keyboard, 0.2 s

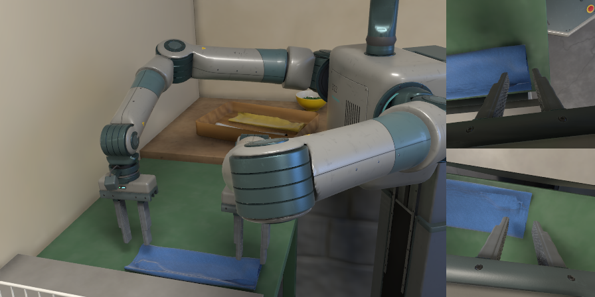R -236 632 939, 4 100 -1, -96 4 28, 44. L 39 632 855, -4 100 1, 96 4 -28, 44. Base. Camera 694, -2 39 92, 100 4 0

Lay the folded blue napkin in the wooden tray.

R> f2 L> f1
